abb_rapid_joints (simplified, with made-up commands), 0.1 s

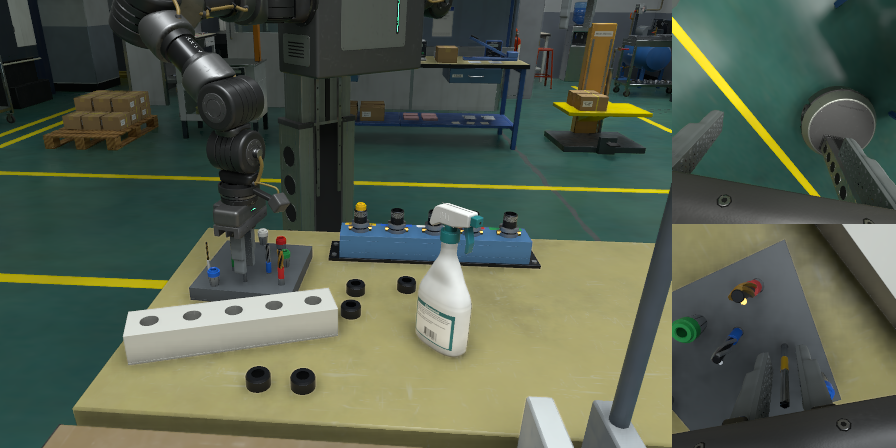R joints 89 69 -124 93 -55 -2 -101, 414 -546 64, 0 0 -100, 57 -82 0, 23. L joints -6 132 7 114 -69 37 126, 376 510 441, 0 0 -100, 0 -100 0, 110. Torso joints 753. Base. Camera 1182 -933 503, -73 56 -39, 61 79 0
T_ROB_R: MoveAbsJ [88.8,68.7,-124.0,93.3,-54.9,-2.4,-100.7], v10, fine, tool0;
T_ROB_R: g_MoveTo 23.2;
T_ROB_L: MoveAbsJ [-6.1,132.5,6.6,113.6,-68.8,37.5,125.7], v10, fine, tool0;
T_ROB_L: g_MoveTo 110.0;
Set_torso [753.1];
Set_base [0.0,0.0,0.0];

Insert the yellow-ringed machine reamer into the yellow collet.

T_ROB_R: MoveAbsJ [88.3,68.5,-124.0,93.1,-54.4,-2.5,-100.8], v30, fine, tool0;
Set_base [-0.3,0.0,0.0];
